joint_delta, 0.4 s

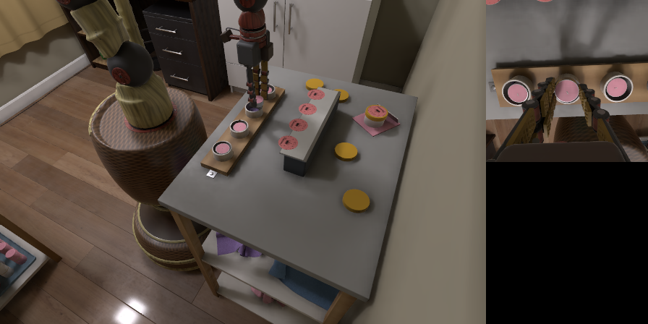R joints 6 -18 31 115 0 51 16, 406 -42 83, 1 0 -100, -38 -93 0, 36. Torso joints 32. Base. Camera 476 -729 601, -12 64 -76, 99 10 -7

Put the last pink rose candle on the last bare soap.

R495489510521501482504496 B500500500
